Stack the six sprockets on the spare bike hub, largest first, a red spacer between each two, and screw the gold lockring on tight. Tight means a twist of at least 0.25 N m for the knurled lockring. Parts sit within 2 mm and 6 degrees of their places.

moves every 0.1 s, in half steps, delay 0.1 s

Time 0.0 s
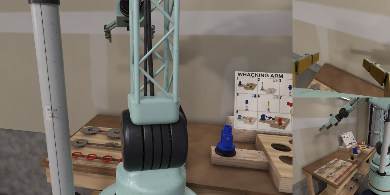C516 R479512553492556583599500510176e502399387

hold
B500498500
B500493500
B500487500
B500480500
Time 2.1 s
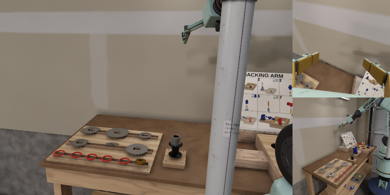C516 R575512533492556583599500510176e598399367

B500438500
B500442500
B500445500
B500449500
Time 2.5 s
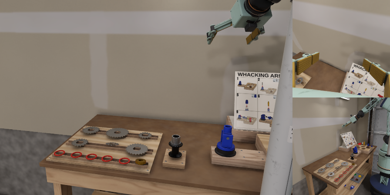C516 R600512527491556583599500510176e623399361

B500454500
B500460500
B500466500
B500471500
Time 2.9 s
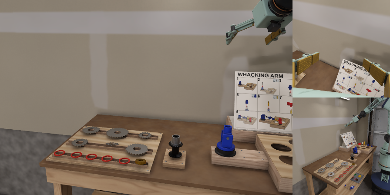C516 R618512524491556583599500510176e641399357

B500477500
B500484500
B500492500
hold
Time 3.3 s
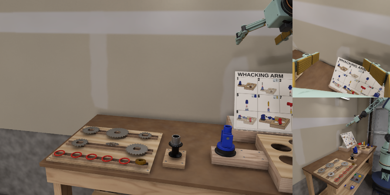C516 R625512522491556583599500510176e648399356

hold
hold
hold
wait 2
R501500503
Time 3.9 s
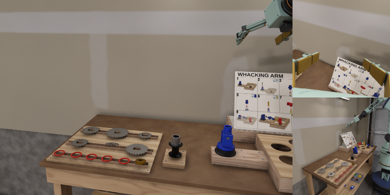C516 R625512522492556583599500510176e648399356

R506498507499502502500
R510498513
R515498517499504502500
R519498523497506503500
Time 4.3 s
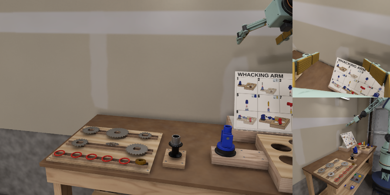C516 R627512525492556583600501508176e648399358

R524496527496506505500
R530496532498508506500
R533494535498508506500
R537492541497508507500
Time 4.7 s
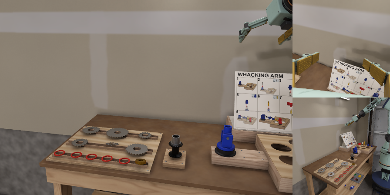C516 R633511531494558581600506503176e648400363

R540492546497510507500
R545492550499510508500
R546488551500510511500
R551486555499510513500
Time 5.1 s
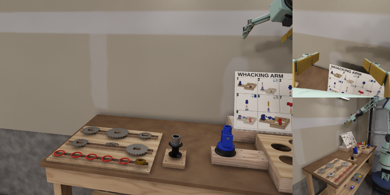C516 R642508542495560580599513496176e649401371

R551484561502510512500
R529494563504504500500
R499512562509496484500
R478524565510492474500
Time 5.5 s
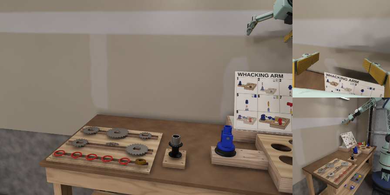C516 R649508556496560580599514495176e650403383

R455528558508486469500
R419534541505474465500
R377538533500460463500
R355540539496452462500
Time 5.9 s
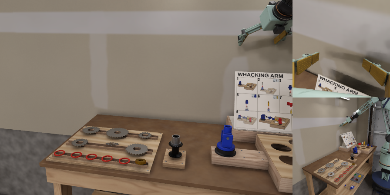C516 R638519561501557582599488507176e646406394

R344532541495446464500
R336524533495442464500
R342536523493442463500
R341532516494444465500
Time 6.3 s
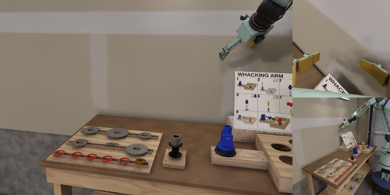C516 R612530565492559580584461537172e638410404

R331528503490454481500
R335530481484470502500
R337522467480480513500
R338520457479484515500
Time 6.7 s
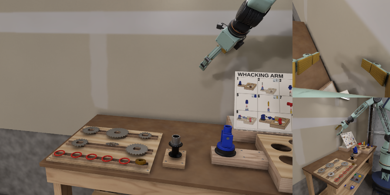C516 R581539562478566572572462558175e629414410

R346520453479486515500
R353520448480488513500
R363520445480488513500
R373522441481488514500
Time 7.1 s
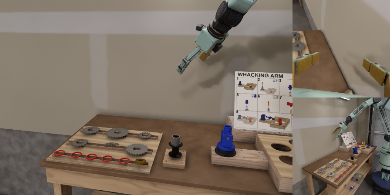C516 R551546551467573560571477566176e619416412

R379520441482488512500
R386518439483488510500
R397518439483488510500
R405516441483490510500
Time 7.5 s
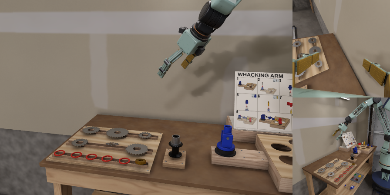C516 R528551539458576549568490573176e611419413

R411514443484490509500
R421512445486490507500
R432512449486492507500
R439510452489492506500
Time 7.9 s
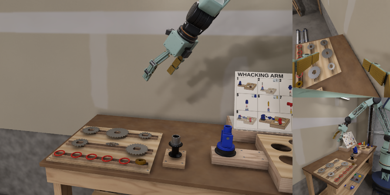C516 R511554527453579539565501576176e605420413

R446510457490492504500
R455506462491494505500
R464506471491496505500
R475504477
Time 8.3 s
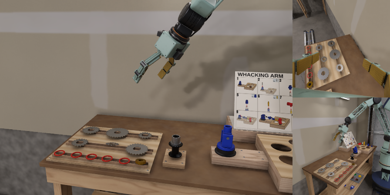C516 R501556519450580533562507578176e601422412

R483502484495496502500
R489502489
hold
hold
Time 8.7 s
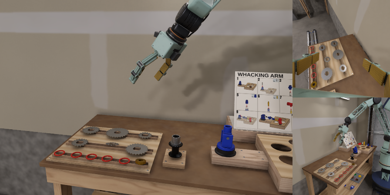C516 R499556517449580531561509579176e600422413

hold
hold
R490506503501496498500
R480516507501492496500
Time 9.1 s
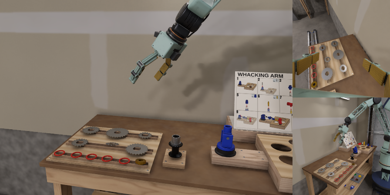C516 R498556517448580530560509580176e599422413

R462530513500486494500
R449542519500484494500
R436556524500482494500
R432564524502482494465
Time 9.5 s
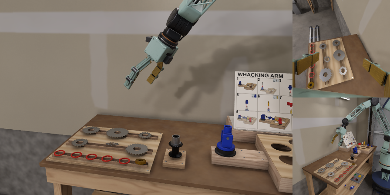C516 R488565521450583524551506586176e590431422

R431568526502482494500
R434572525502482494500
R437576522503482497500
R441580519505484498500
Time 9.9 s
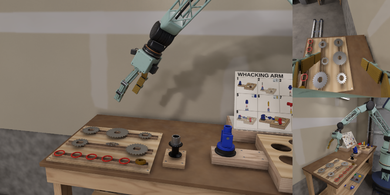C516 R473581526452586517538503593152e577446434

R450582517505488498500
R458586513503490499500
R472582510
R484574507
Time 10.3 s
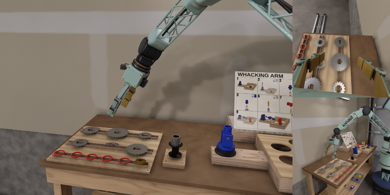C516 R464599530454588514530501595141e567460442

R496560500
R498548499
R500532500
R500520500502500501500
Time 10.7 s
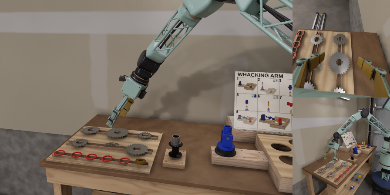C516 R464610530453587515531501595141e565466445

hold
R500502500
hold
hold
R500514496500500500490
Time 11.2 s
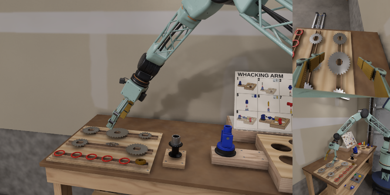C516 R464611530453587515531500595141e564466445

R501528492
R500544494
R500548494
R499542497
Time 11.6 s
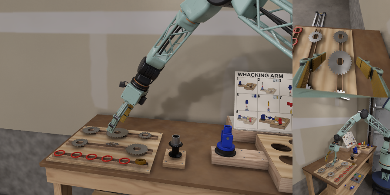C516 R464618528453587515531500595131e562470447

R500526500
R502508501
hold
hold
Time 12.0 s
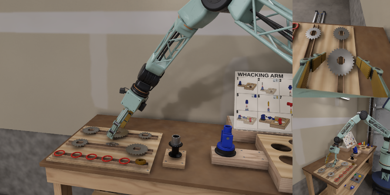C516 R464623528452587515531500595131e561472448

R500500500500502500460
R500502500500502500460
R500500500500500500460
R500500500
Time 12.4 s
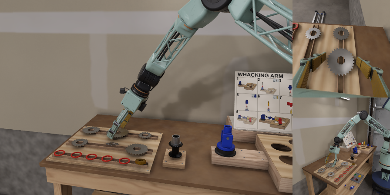C516 R464623528453587516531500595128e561471448

R500500500500500500460
R500500500500500500490
R500500500500500500490
R500500500500500500490
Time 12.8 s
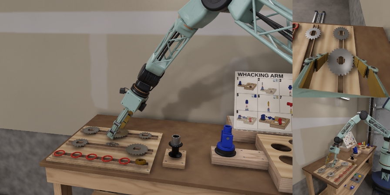C516 R464623528452587515531500595114e561471448

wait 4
R501486498
R506470496
R520450482500496500500
R538440470500492500500
R555436453498488499500
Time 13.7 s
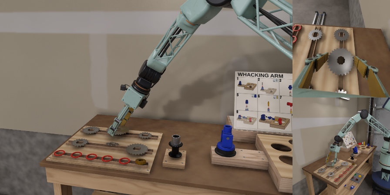C516 R467616526452586516530499596114e566463444

R569444441496486499500
R576454434497484497500
R580458431497482497500
R582464429495482496500
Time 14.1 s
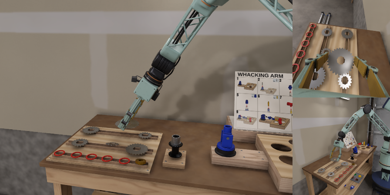C516 R482604513450586512520498598114e578447436

R581468431494482498500
R579472432494482498500
R575474435494482498500
R566480442495482496500
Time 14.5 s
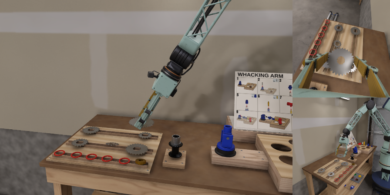C516 R499597499449586506509498600114e590435429

R557486450495484496500
R544494460495486496500
R537496467496488499500
R525500480
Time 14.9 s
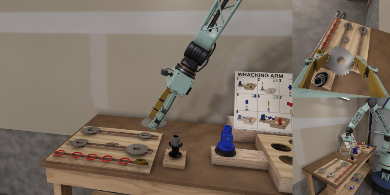C516 R511594489449586500499499600114e596430425

R515500489
R507500494
R503500497
R501500498
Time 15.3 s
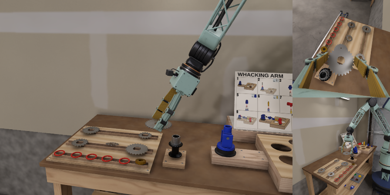C516 R514594486449586498497500600114e597430425

hold
hold
hold
R509498493
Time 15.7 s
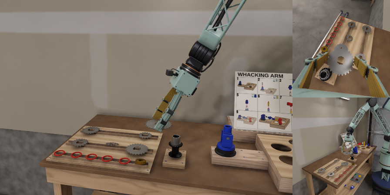C516 R514594486450586498497500600114e597430425

R520498482
R534498468
R546502456499498497500
R554504451
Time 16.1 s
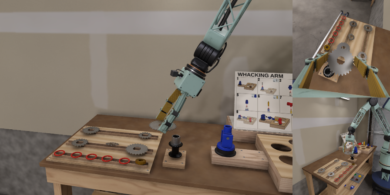C516 R521594480449586499496499600114e601426422

R554508451
R544518460
R532522470
R517524483
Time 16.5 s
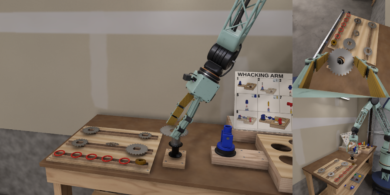C516 R530597471450586499496499600114e605424419

R507520494
R500516500
R499508502
R500502500
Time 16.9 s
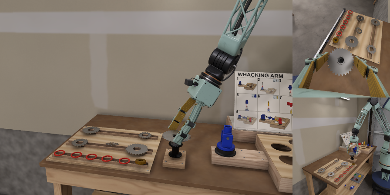C516 R531600471450587497496500600114e604425421

R499502497
hold
R501502498
R501504498
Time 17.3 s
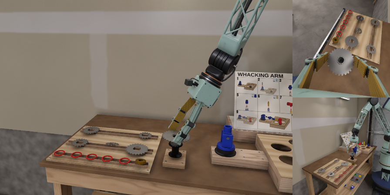C516 R531600470450587498496500600114e604425421

R500506500
hold
hold
R500502500
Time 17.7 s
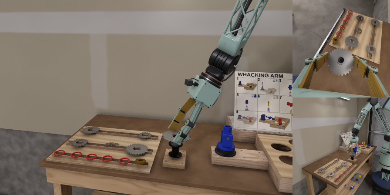C516 R531600470450587498496500600114e604425421

R498500499
hold
R497500501
R498500499
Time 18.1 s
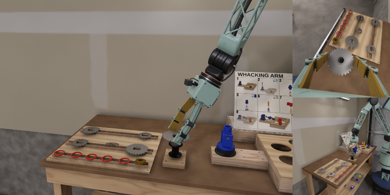C516 R531600470451587498496500600114e604425421

R501502498
hold
R502500501
R500500500
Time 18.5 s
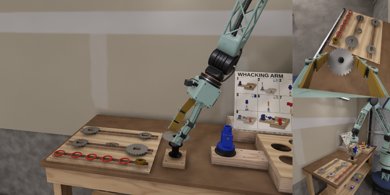C516 R531601470450587498496500600114e604425421

R500502500
hold
hold
R500500500
hold
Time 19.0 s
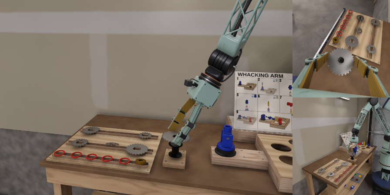C516 R531601470450587498496500600114e603426422

R500502500
R500512500
R500524500
R500528500
R503522499502500501512
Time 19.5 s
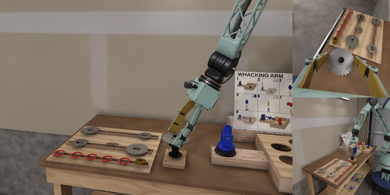C516 R531605470451587497496500600114e601428425

R501512498
R500504500500500500500
hold
hold
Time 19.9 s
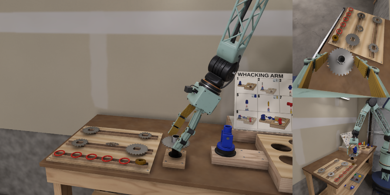C516 R531607470450587498496500600126e601429426

hold
hold
hold
R500482500
R498462499500500500460
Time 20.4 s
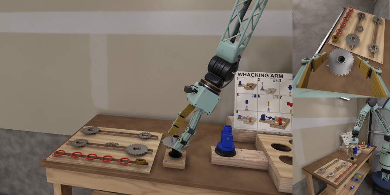C516 R531606471450587498496500600126e601428425

R491434496500498500460
R476422495500496500460
R442440488500496500460
R410472483498496499460
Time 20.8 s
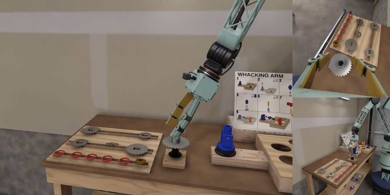C516 R525592469450587497494500600089e604422415

R392498480498494499472
R391502476499494502500
R391506476500496504500
R392510478500496504500
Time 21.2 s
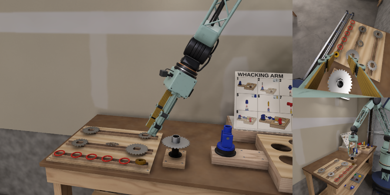C516 R502592464452587495490501600061e591426413

R396524480500494504500
R404540481
R431560485500496504500
R458574492
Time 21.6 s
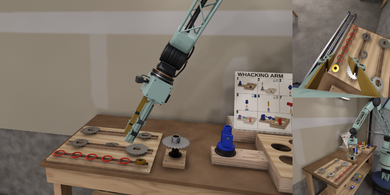C516 R482600460453588493486501599061e576434415

R481572499
R496558500
R502542501
R502528501501500503500
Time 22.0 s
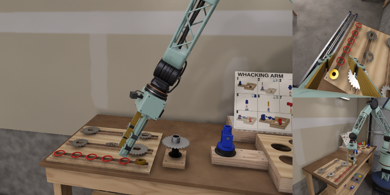C516 R480613460451587492486501599061e569442421

R502512501
hold
R500500500
hold
hold
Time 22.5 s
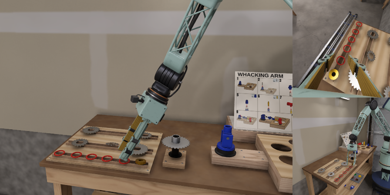C516 R480614460450587493486500599061e569443421

hold
R497508501
R496514500
R496522500
R498524499
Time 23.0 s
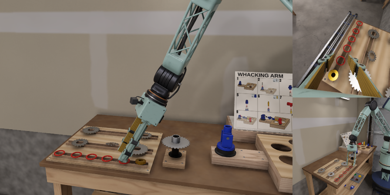C516 R479617460451587493486500599061e567444422

R498522499
R498514499
hold
hold
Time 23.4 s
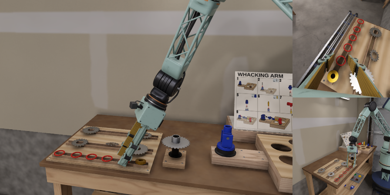C516 R479621460450587493486500599061e565447424

hold
R500500500500500500460
R500502500500500500460
R500500500500500500460
R500500500500500500460
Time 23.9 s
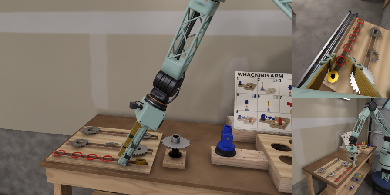C516 R479621460450587493486500599043e565447424

R500500500500500500490
R500500500500500500490
R500500500500500500490
hold
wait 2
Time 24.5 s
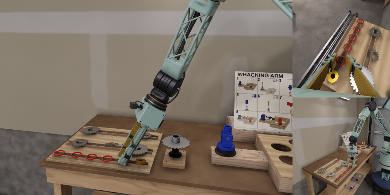C516 R479621460451587493486500599042e565447424

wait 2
R500488500
R502472501
R510452502500502500500
R518436503500506500500
